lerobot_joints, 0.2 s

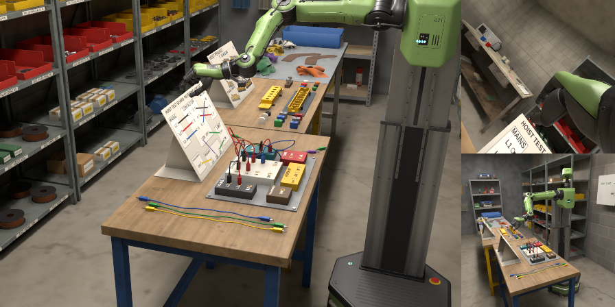R joints -36 92 83 -56 111, 412 -759 1142, 13 -63 -76, 46 -64 61, 12, tips 15 28 125, 15 66 126, 7 43 74, -10 40 66. Torso joints 858. Base. Camera 2037 -8 1676, -86 -31 -40, -35 94 1
{"j1.pos": -35.9, "j2.pos": 91.7, "j3.pos": 82.7, "j4.pos": -55.9, "j5.pos": 110.7, "grip.pos": 12, "thumb_x.pos": 14.9, "thumb_y.pos": 27.6, "thumb_z.pos": 124.6, "index_x.pos": 15.5, "index_y.pos": 65.7, "index_z.pos": 125.7, "middle_x.pos": 6.6, "middle_y.pos": 43.5, "middle_z.pos": 74.0, "ring_x.pos": -9.9, "ring_y.pos": 40.4, "ring_z.pos": 66.2, "t1.pos": 857.7, "forward.pos": 0.0, "left.pos": 0.0, "turn_left.pos": 0.0}

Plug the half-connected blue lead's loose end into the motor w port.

{"j1.pos": -35.7, "j2.pos": 91.3, "j3.pos": 87.6, "j4.pos": -67.5, "j5.pos": 117.0, "grip.pos": 13, "thumb_x.pos": 14.9, "thumb_y.pos": 27.8, "thumb_z.pos": 124.5, "index_x.pos": 15.4, "index_y.pos": 65.9, "index_z.pos": 125.7, "middle_x.pos": 6.6, "middle_y.pos": 43.5, "middle_z.pos": 74.1, "ring_x.pos": -9.8, "ring_y.pos": 40.4, "ring_z.pos": 66.3, "t1.pos": 856.8, "forward.pos": 0.0, "left.pos": 0.0, "turn_left.pos": 0.0}
